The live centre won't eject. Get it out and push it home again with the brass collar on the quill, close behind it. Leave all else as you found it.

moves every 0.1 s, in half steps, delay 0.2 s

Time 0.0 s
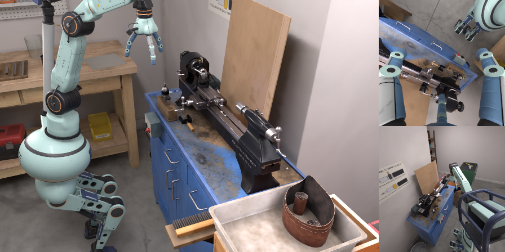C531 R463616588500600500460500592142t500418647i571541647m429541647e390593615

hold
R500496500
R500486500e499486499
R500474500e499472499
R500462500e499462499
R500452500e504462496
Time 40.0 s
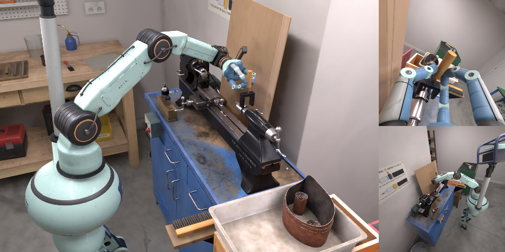C531 R558630551539507408408501461010t500483645i506509641m496509641e473595553

R501510499506504497500
R501512499506504497500
R500512500
R500514500
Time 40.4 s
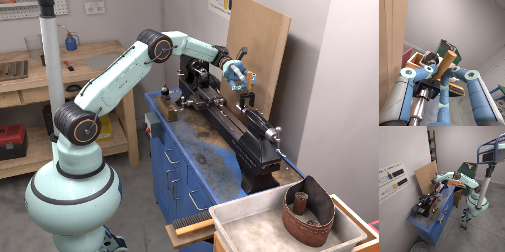C531 R558632550537510408407503463010t500483645i506509641m496509641e474597553

R500514500
R500514500
R500514500
R500510500
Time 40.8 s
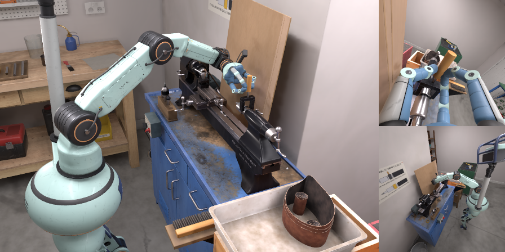C531 R558635550536510407407504464010t500483645i506509641m496509641e474598554

hold
hold
hold
R501510501499500501500
R503522503497502506500
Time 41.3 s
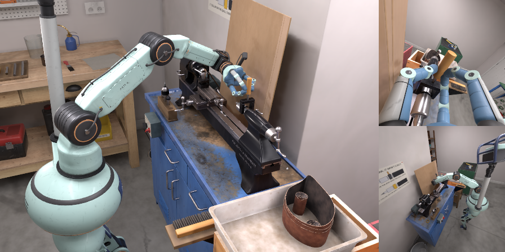C531 R558637550536511407407504464010t500483645i506509641m496509641e475598554

R503524503498502507500
R501520501498502504500
R500514500
R500508500
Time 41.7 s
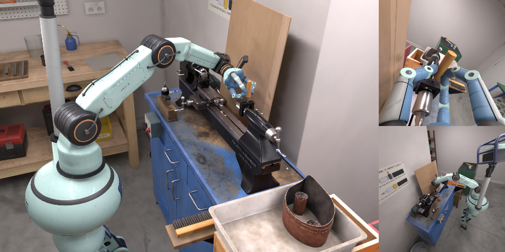C531 R558641551535511407406500465010t500483645i506509641m496509641e476602555

hold
hold
hold
R500500500t500516492i487490490m513489490
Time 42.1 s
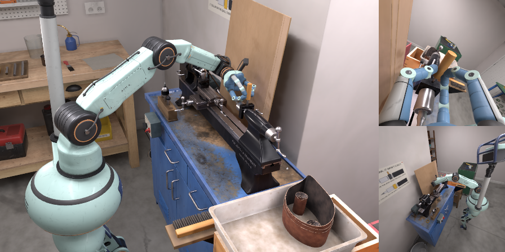C531 R558643551535510407406500465010t500483645i506509641m496509641e476603555

Rt500501500i499500500m501500500
Rt500498500i502501500m498501500
Rt500496500i503502500m497502500
Rt500494499i507502501m491503501
Rt500493500i509502503m489503503
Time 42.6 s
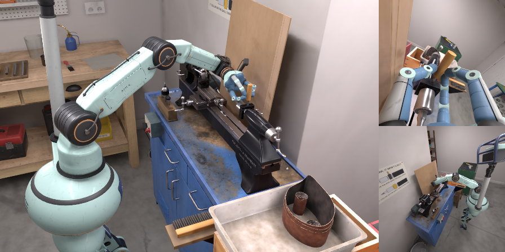C531 R558643551535510407406500465015t500479646i508511642m494511642e476603555

Rt500497501i510501504m488502504
Ri508501503m491500503
Ri506501502m494500502
hold
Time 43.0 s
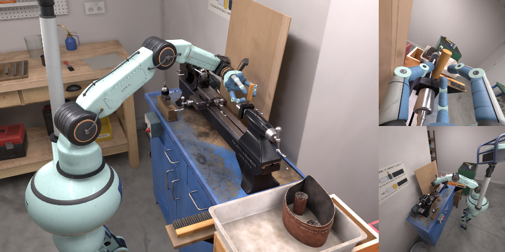C531 R558643551535510407406500465031t500474646i519512645m481513646e476603555

hold
R499500501m499500500
R496500501
R494500503m499500500
R496500501
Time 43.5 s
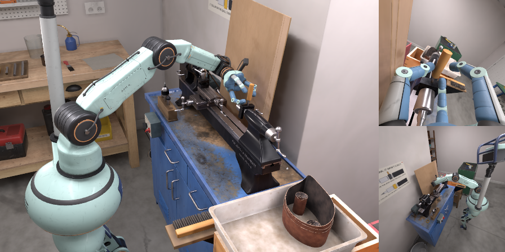C531 R558643551535510407406500465035t500474647i522513646m478513646e476603556

R494500500
R496500498
R496500498
R496500498
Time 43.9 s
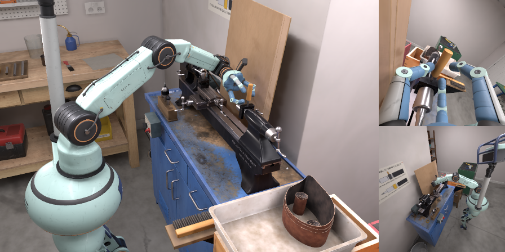C531 R557643551535510407406500465035t500474647i522513646m478513647e476602556

hold
hold
R503500500
R506500503
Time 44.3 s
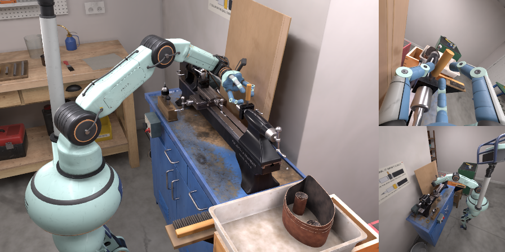C531 R556643551535510407406500465035t500474647i522513646m478513647e476601555

R506500503
R506500503
hold
R503500500
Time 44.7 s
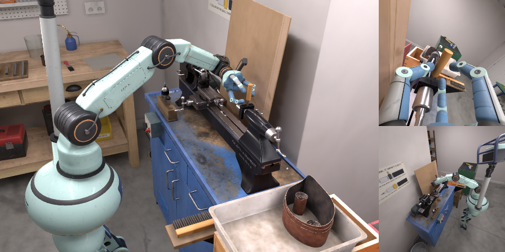C531 R557643551535510407406500465035t500474647i522513646m478513647e476603556

hold
hold
R495498510t500498500i502501500m498501500
R492494518
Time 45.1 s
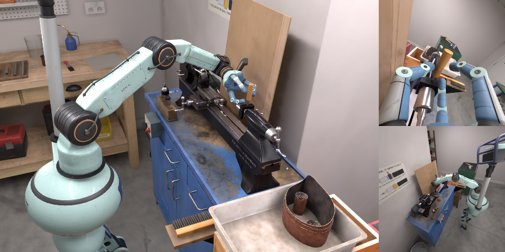C531 R558643551535510407406500465035t500474647i522513646m478513647e476603556

R489480526t500498500
R486468526
R477460519
R466458507501500501500
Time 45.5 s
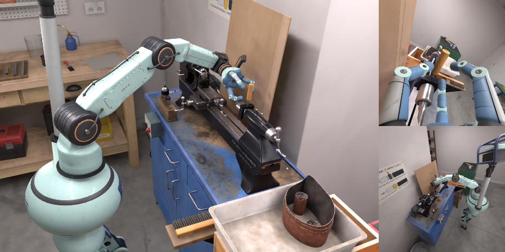C531 R556639556535510407406500465039t500472647i524514646m476514647e475603558

R448452485504504502500
R441452460510512499500
R456462423524524497500
R478480394537536496500
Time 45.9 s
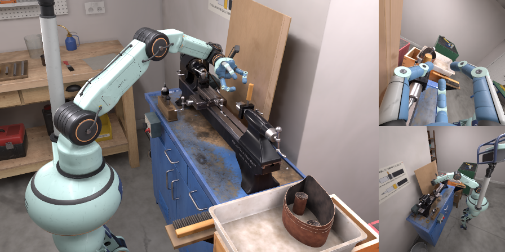C531 R546629554532514406405501468040t500472647i524514646m476514647e468591554

R496494387543540496500
R504500393543542493500
R509504398543542490500
R515506401544540489500
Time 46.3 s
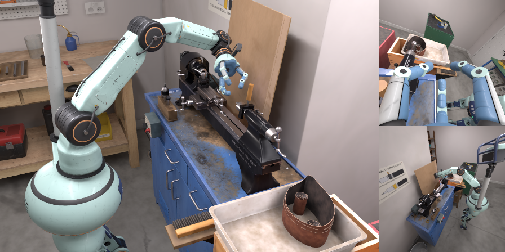C531 R543627531507541409401510497040t500472647i524514646m476514647e469580539

R518510402546540488500
R518514402546540488500
R516520406544540489500
R516524414543540487500
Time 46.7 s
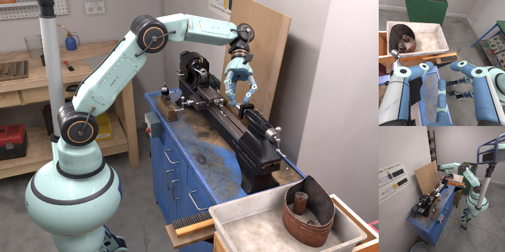C531 R545631510486569429406514532040t500472647i524514646m476514647e473577524

R516526417544540486500
R514526421543540487500
R514528424543540487500
R515530426543540485500
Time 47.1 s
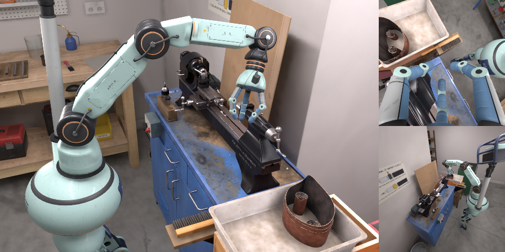C531 R548637492476589461422506562040t500472647i524514646m476514647e477577509

R515528428543540485500
R515524428543540482500
R518522429543540482500
R520520430543540482500
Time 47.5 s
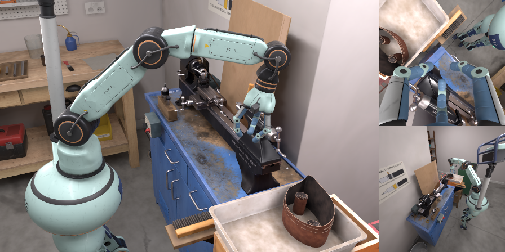C531 R552643478481598498444490582040t500472647i524514646m476514647e478578493

R522518430543538479500
R524516432542536477500
R526518434542534477500
R530526445543530476500
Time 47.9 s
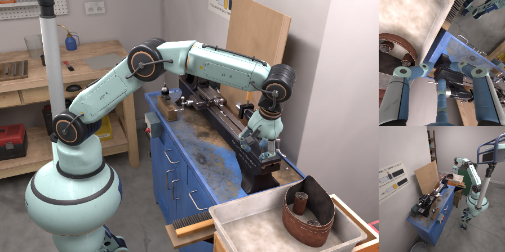C531 R557647464499594533466469589040t500472647i524514646m476514647e478582477

R537546482542516477500
R540566520538502479500
R536578559529488484500
R531578586520476487500
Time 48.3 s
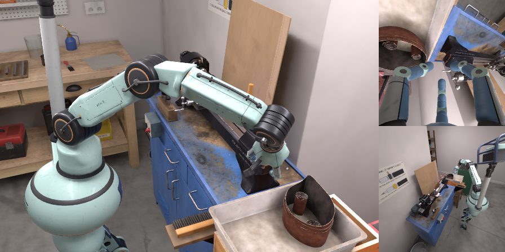C531 R565655459519579559471448580040t500472647i524514646m476514647e480590466

R525572597517474486500
R524562590519480485500
R531532539522498480500
R540504487525516477500
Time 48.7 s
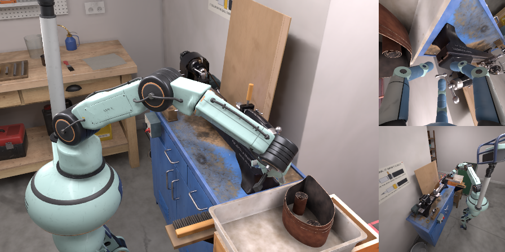C531 R572670478516567572453441565040t500472647i524514646m476514647e487599469

R526492476518516484500
R509496489
hold
R501500501
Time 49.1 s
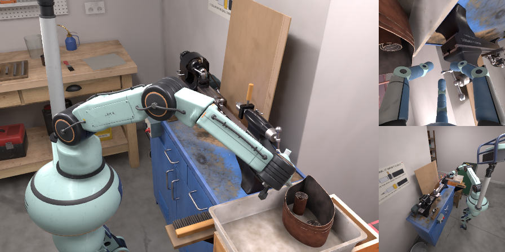C531 R577670476529556578451438562040t500472647i524514646m476514647e488603466

hold
hold
Rt500503502i498499502m502499502
Rt500527500i495499505m502498506
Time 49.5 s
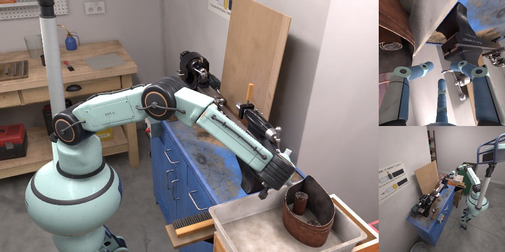C531 R578670476529556578451439562040t500472647i524514646m476514647e488603466

Rt500547493i491499508m507495507
Rt500552483i490499506m508494506
Rt500536483i492498503m508495503
hold
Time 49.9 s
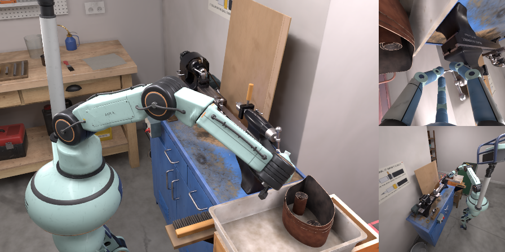C531 R578670476529556578451439562025t500515642i518514655m479511655e488603466

Rt500504497i496498500
Rt500496503i496497496m504498496
Rt500486509i496495485m506497485
Rt500475514i501496467m503499467
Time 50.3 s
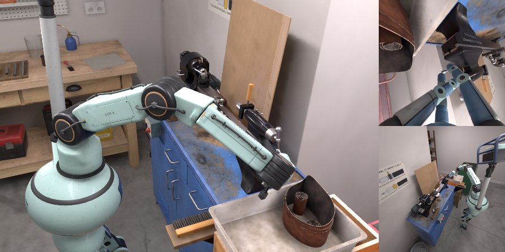C531 R578670476529556578451439562026t500530633i512511654m486507655e488603466

Rt500476511i505499460m495504460
Rt500484507i508504471m491506469
Rt500487506i503505481
Rt500492503i504503496m497503497
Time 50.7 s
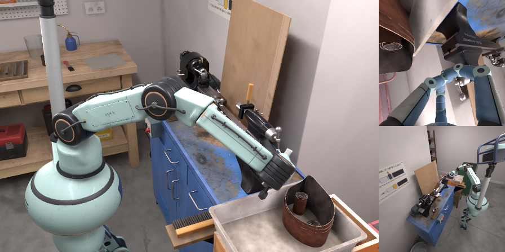C531 R577670476529556578451439562010t500508644i513507616m486507615e488603466

Rt500495501i502501497m499501498
R501500504
R513500523
R523502542
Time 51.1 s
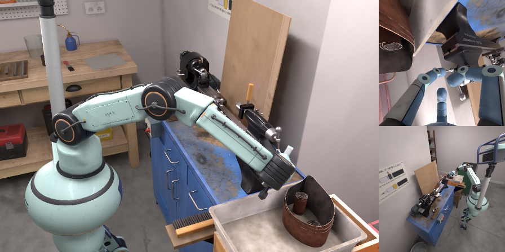C531 R578670477529556578451439562009t500501646i516509609m484509609e488602466

R511502547
R494500541
R487498533
R490500528
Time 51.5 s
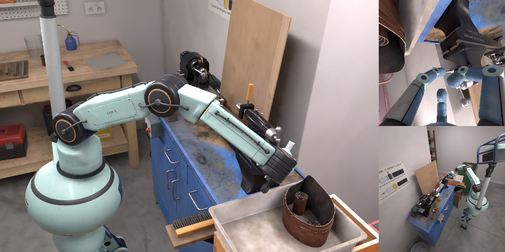C531 R580671486529556578451439562009t500500646i516509608m484509608e489600470

R510504523
R535504520
R554494520
R561478522
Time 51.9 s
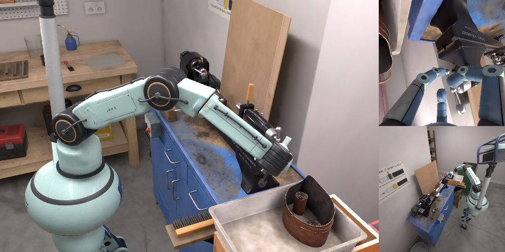C531 R582671491529556578451439562009t500500646i516509608m484509608e490601473

R553458522
R538440514
R515428508
R494428497
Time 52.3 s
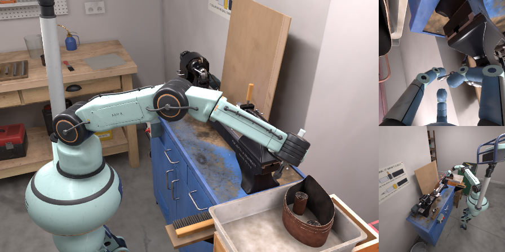C531 R593662495528556578451439562009t500500647i516509608m484509608e495609475

R469434488
R453448481
R440468477
R432490473
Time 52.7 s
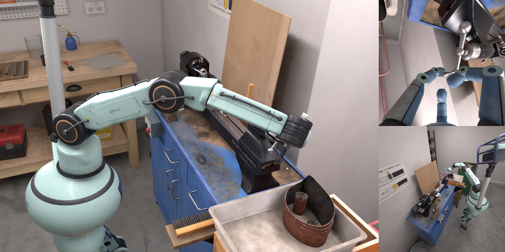C531 R588649493529556578451439562009t500500647i516509608m484509608e489598475

R434518474
R443538477
R461556484
R479568492
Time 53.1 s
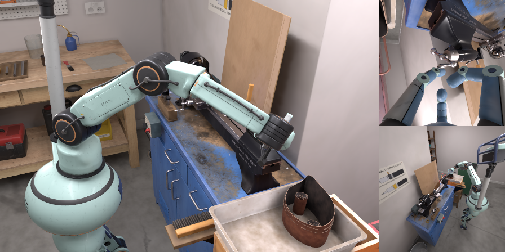C531 R574651488530555578451439562009t500500646i516509608m484509608e481587474

R503574500
R522570509t500499501
R545556519
R559538522
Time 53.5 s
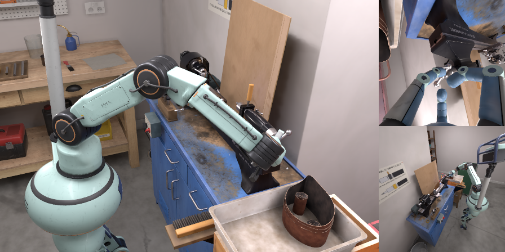C531 R574666488529556578451438562010t500501646i516509608m484509608e485593472

R566514526t500498501
R566490526
R560464523
R547446519
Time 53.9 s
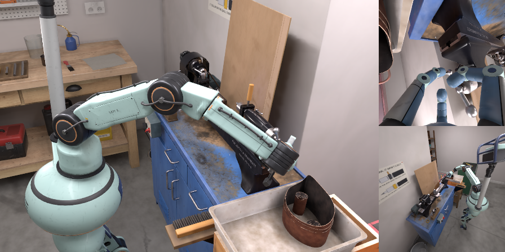C531 R587670493528556578451438562009t500500647i516509608m484509608e493605474

R525434509
R504428502
R479430492
R461438484t500501500
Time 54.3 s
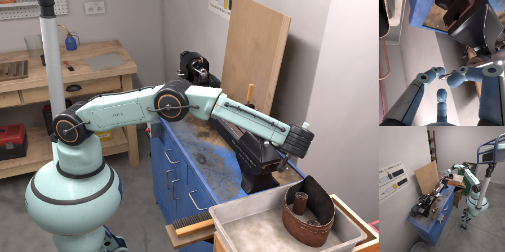C531 R593657495528556578451439562010t500499647i516509608m484509608e494607475

R444458478
R434480474t500502499
R432506473
R437530476
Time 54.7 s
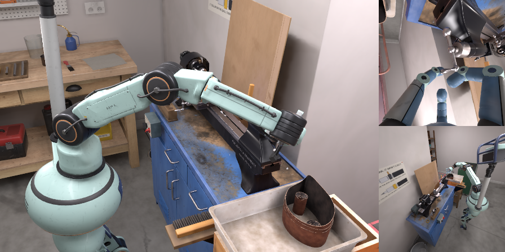C531 R582647491529555578451439562010t500499648i516509608m484509608e485592475

R453550481t500502499
R469564488
R493572495
R513570505t500499500
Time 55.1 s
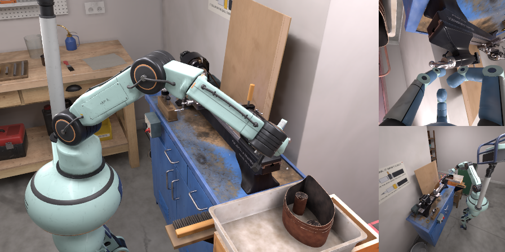C531 R572657487529555578451439562010t500502646i516509608m484509608e481588473

R524556511
R524536508t500497501
R511512498
R502498485
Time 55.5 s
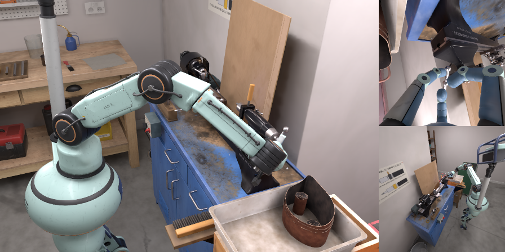C531 R575669488529556578451438562010t500501646i516509608m484509608e486595472

R509492459
R515490440
R499460443
R476426459
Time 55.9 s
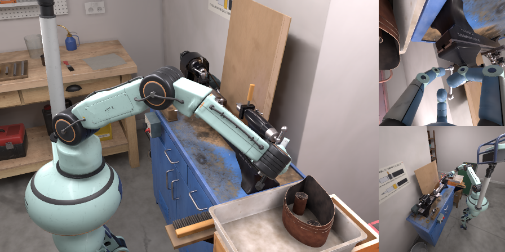C531 R577667480529556578451439562009t500500646i516509608m484509608e487599468

R454408480
R447414492
R463446499
R489482500
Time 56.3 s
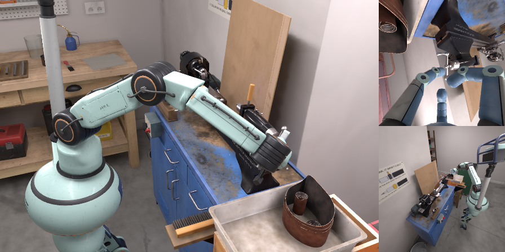C531 R569650475529556578451439562009t500500647i516509608m484509608e479588468

hold
hold
hold
Rt500488504i503502511m497502511
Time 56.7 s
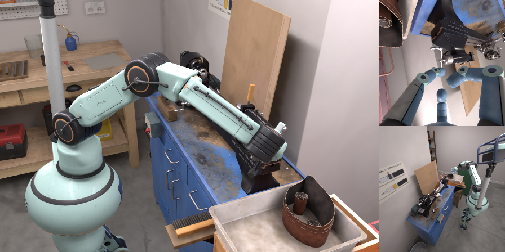C531 R568648474529556578451439562009t500500647i516509608m484509608e478586468

Rt500467509i517510531m482510531
Rt500437505i540523538m460523538
Rt500439498i548528525m452528525
Rt500453492i535520509m466520509
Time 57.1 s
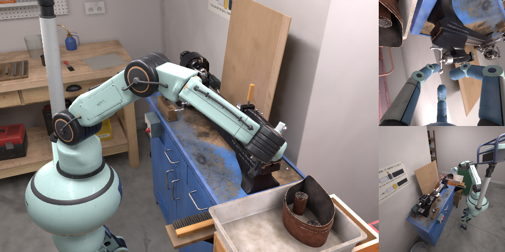C531 R568648474529556578451439562058t500466655i533519639m467519639e478587468

Rt500477493
Rt500490496i508504498m492504498
hold
R497502503499498501500t500504499i497498499m503498499
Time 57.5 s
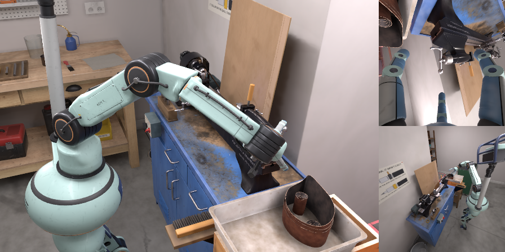C531 R568648474529556578451439562142t500420647i568539648m432539648e478587468

R489516524493490507500t500514500i490495500m510494500
R480532546488482514500i490495500m510494500
R474536557487480518500t500509500i491495500m510495500
R468532557487482518500t500505500i491495500m510495500
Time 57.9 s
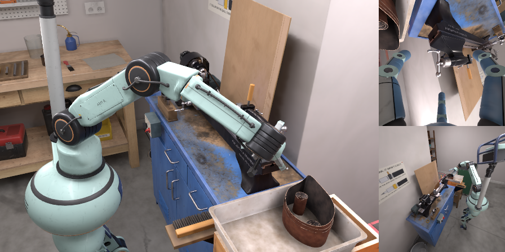C531 R565652479520561577450439561124t500431647i561535647m439535647e479587471

R463524557487486518500t500504500i491495500m510495500
R457516556486492521500t500505500i491495500m510494500
R455500558486500521500t500507500i491495500m510494500
R455488558487506518500t500508500i491495500m510494500
